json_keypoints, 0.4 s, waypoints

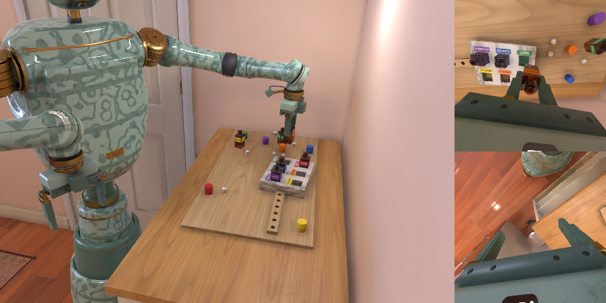R 345 -224 1028, 0 0 -100, 0 100 0, 110. L 448 520 1024, -1 0 -100, -20 98 0, 31. Base. Camera 1047 -494 1526, -59 67 -45, 75 66 0
{"right": {"points": [345.0, -223.5, 1148.1, 345.0, -288.6, 1028.1, 345.0, -158.6, 1028.0]}, "left": {"points": [449.6, 520.8, 1143.8, 443.0, 545.5, 1023.8, 453.1, 495.4, 1023.8]}, "base": [0.0, 0.0, 0.000]}

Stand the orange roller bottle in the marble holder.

{"right": {"points": [345.3, -223.3, 1148.0, 345.2, -288.3, 1028.0, 345.2, -158.3, 1028.0]}, "left": {"points": [533.9, 469.5, 1121.8, 526.2, 491.5, 1001.9, 540.0, 448.5, 1001.7]}, "base": [-0.1, 0.1, 0.000]}
